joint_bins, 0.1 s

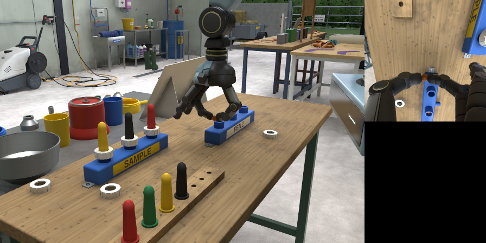R joints 26 25 6 136 -7 20 5, 476 -157 103, 0 0 -100, 95 -32 0, 10, tips 0 -19 158, 30 110 169, 0 15 160, -30 110 169. Torso joints 565. Base. Camera 349 837 425, 21 -93 -31, -98 -22 0

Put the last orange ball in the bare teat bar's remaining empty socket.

137 130 128 124 128 131 119 0 128 128 128 128 128 128 128 128 128 128 128 128 128 128 128 128
